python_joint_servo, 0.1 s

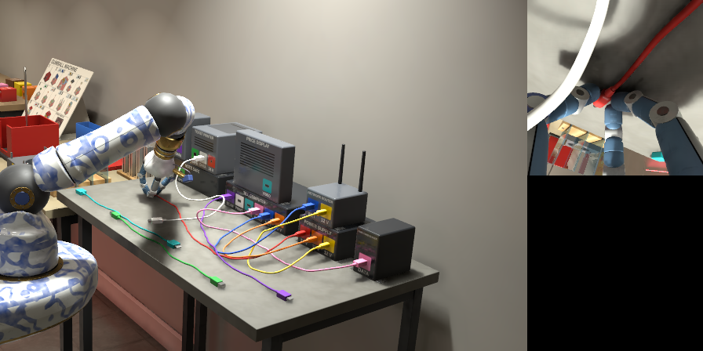R joints 19 61 68 91 -40 47 -133, 531 312 14, -1 48 -88, -100 -6 -2, 10, tips 0 -25 146, 4 2 146, -9 3 147. Torso joints 414. Base. Camera -424 -1419 653, 59 75 -28, 80 -60 6
arm.servo_j([0.329, 1.066, 1.190, 1.589, -0.702, 0.817, -2.317])
arm.gripper.move(0.010)
arm.move_thumb(0.000, -0.025, 0.146)
arm.move_index(0.004, 0.002, 0.146)
arm.move_middle(-0.009, 0.003, 0.147)
torso.move(0.414)
base.move(0.000, 0.000, 0.000)

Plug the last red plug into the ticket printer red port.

arm.servo_j([0.324, 1.069, 1.185, 1.590, -0.704, 0.813, -2.314])
arm.gripper.move(0.000)
arm.move_thumb(0.000, -0.020, 0.145)
arm.move_index(0.000, 0.001, 0.144)
arm.move_middle(-0.001, 0.000, 0.144)
